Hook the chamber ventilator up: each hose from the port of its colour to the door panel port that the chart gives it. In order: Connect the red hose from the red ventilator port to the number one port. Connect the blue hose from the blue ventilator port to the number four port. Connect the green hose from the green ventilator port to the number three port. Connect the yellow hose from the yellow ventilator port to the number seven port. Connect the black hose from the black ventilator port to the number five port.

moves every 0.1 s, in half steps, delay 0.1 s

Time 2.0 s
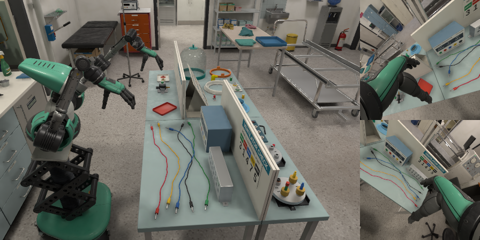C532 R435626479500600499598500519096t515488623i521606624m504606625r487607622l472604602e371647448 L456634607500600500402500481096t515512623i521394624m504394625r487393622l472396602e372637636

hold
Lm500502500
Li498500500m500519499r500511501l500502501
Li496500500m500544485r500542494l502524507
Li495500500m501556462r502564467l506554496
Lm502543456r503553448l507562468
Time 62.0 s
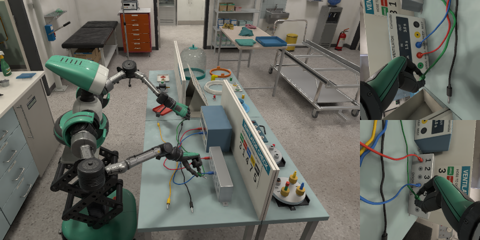C532 R522716474556574461556501583001t515535624i518559626m507545563r490541557l478541551e417668421 L511715597549573548431499572002t515466624i516442626m507455563r490458556l478459551e415651648

R496510557503444501500e503494501 L510518473497554504500e495498503
R502512552503448501500e519492509 L514524482497552504500e503498496
R508516540501454502500t507523491r500501499e526494512 L516520492498546501500e506496493
R512520525500462500500e526500512 L515516499499536498500e505514502
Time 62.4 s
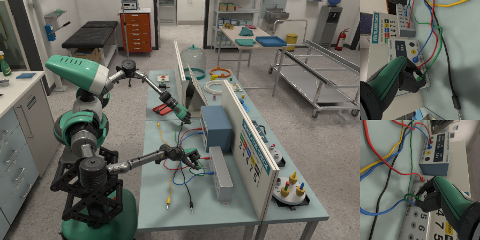C532 R522718487565574485521501598001t512536624i518558626m507545563r490542556l478542551e419667422 L514718591562575525464499593002t516466624i516443626m507455563r490457556l478458551e414650649

R515522513502468499500e524506513 L514514502499530498500
R514520507502470499500e524508513 L510514502498530501500t501484495i503515495r500499499
R512516507502474499500e521508512 L508512503498528501500t500488496i502511496
R509512505501480502500t509523491e518510509 L504510505498520501500t500485495i502514495e495564513
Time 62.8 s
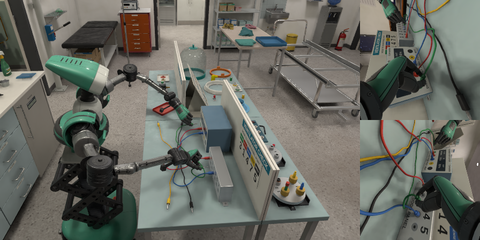C532 R525722490567574501498500600001t513536624i518558626m507545563r490543556l478542551e424667424 L517721591566575510485500599002t517466624i516442626m507455563r490457556l478458551e414659651

Re509506505 L503502501499510498500t501486495e498532505
Lt500489497i502511496
Rt508522491i502477490
Rt507515495i500484494
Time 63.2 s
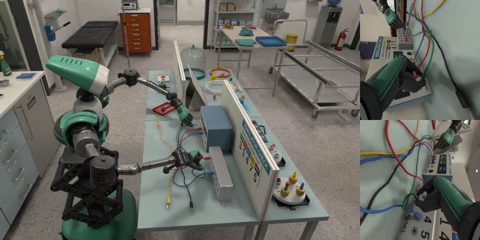C532 R526723490566575505492500600001t515535624i518558626m507545563r490543556l478542551e426668426 L517722591567574506491500600003t516466624i516442626m507455563r490457555l478458551e414667652

Rt506510497i500488496
Rt504511496i502489496
R500500500t502512496
hold
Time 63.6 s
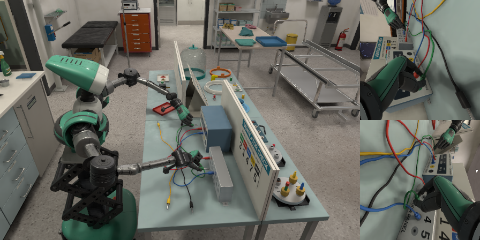C532 R526724490566575505492500600003t518534624i516558626m507545563r490543556l478542551e426668426 L517722591567574506491500600003t516466624i516441626m507455563r490457555l478458551e414667652

hold
R507498501501492493500 L508498503502504499500
R515496499502484486500 L518498505502506499500
R517496499501486488500t501514496i502488496 L521500503
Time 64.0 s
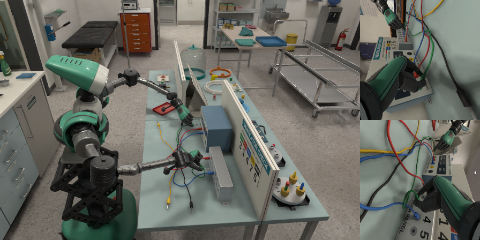C532 R527723490567574507490500600003t518534624i516559626m507545563r490543556l478542551e426669426 L518722591567574505492500600003t516466624i516441626m507455563r490457555l478458551e414667652

R518498500t501516495i502485495 L519500502500502500500
R516500501t501514496i502488496 L516498501
R512502501t501512496i501489496 L514498502
R506502499 L507500501
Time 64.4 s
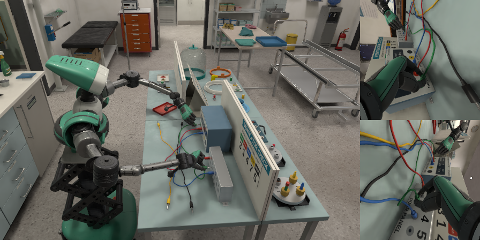C532 R531723491570570511484500599002t517535624i516559626m507545563r490543556l478542551e429670427 L522722592567574504494500600003t516466624i516441626m507455563r490457555l478458551e417670650

L503500501
hold
hold
R503500501t501513496i502487496 L503498501t500488496i502512496
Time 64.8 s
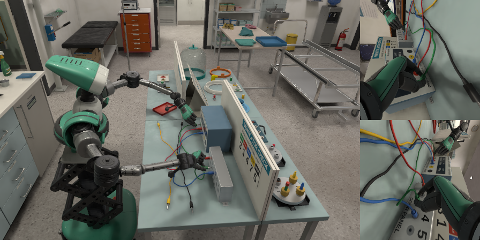C532 R531723490570570511484500599002t517535624i516559626m507545563r490543556l478542551e429670428 L523722592567574504494499600003t516466624i516441626m507455563r490457555l478458551e417670649

R506500499i502486496 L505498502t500487496i502513496
R511500499 L512498503
R515500499 L517500503
R518500500t501515495i503485495 L520500504
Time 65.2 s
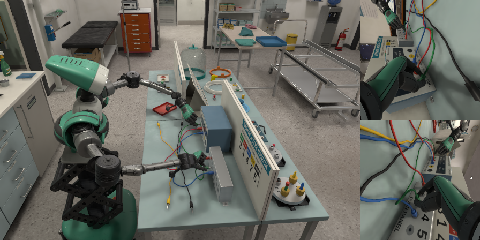C532 R532723490570570511484500599002t517535624i516559626m507545563r490543556l478542551e430670428 L525722592567574504494500600002t516466624i517441626m507455563r490457555l478458551e418671649

R521500501t501518494i503482493 L521500503t500485494i502516494
R516502501t501520492i504479491 L517502503t500482493i502519492
Rt501523491i504476490 Lt501479492i503522491
Rt501526489i504475488 Lt500477491i504524490
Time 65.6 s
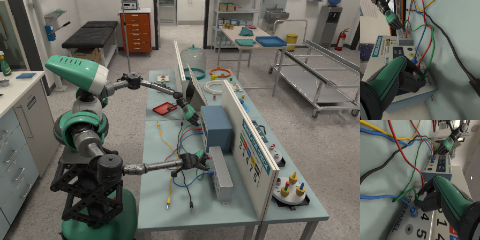C532 R534723491570570511484500599002t518535624i516558626m507545563r490543556l478542551e432670430 L527722592567574504495500600002t517465624i516441626m507455563r490457555l478458551e420672647

Rt502528488i504472487 Lt501475489i505527488
R509502500t502532485i506468484 Lt502469485i506532483
R515502499t503536481i507464480 L513500505t502465482i507536480
R522500499t503537480i508464479 L520502506i507537479
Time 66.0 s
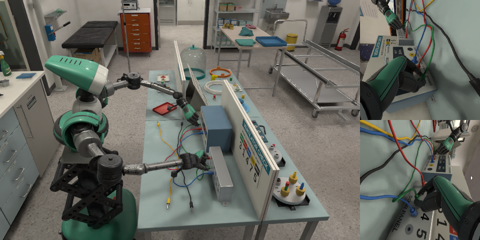C532 R534723491570570511484500599001t517535624i516558626m507545563r490543556l478542551e432670430 L527722592567574504495500600001t517464624i516442626m507455563r490457555l478458551e420672647

R526500499i508463479 L526502508t502465482
R530502497t503535481 L529502511
R528502498 L526502508
hold
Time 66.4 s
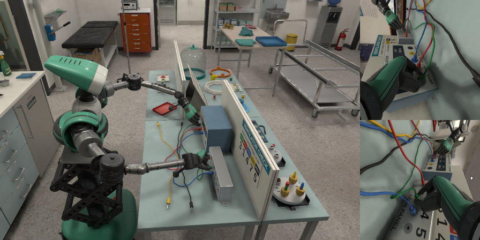C532 R537723491570571512483500599000t518536624i516559626m507545563r490543556l478542551e434671431 L529722593567574503495500600001t517464623i516441626m507455563r490457555l478458551e422673645

hold
hold
R502500499 L502500504
R495500498 L492500502e490488511
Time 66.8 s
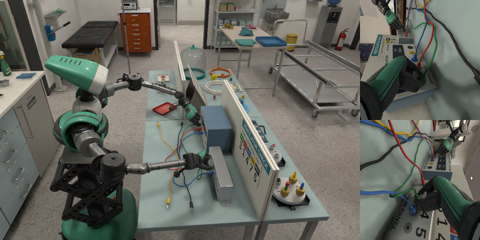C532 R537723491570571512483500599000t518536624i516559626m507545563r490543556l478542551e435671432 L530722593567574504495500600001t517464624i516441626m507455563r490457555l478458551e422673644

R493500499t502535481i508462478 L492500502e491488509
hold
Rt501529486i506468484
hold
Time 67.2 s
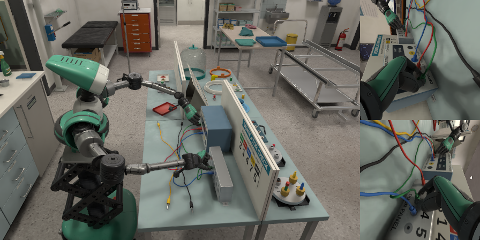C532 R537723491570570511484500599000t516536624i516559626m507545563r490543556l478542551e434670431 L529722593567574504494500600001t515464623i516441626m507455563r490457555l478458551e421672646

Rt502524490i505474488 Lt503473488i505530486
R497498499t500508497i501491497 Lt501490497i502511497
Rt501500500i499500500 L498498501t500501500i500499500
Rt500499500i500501500 Lt500501500
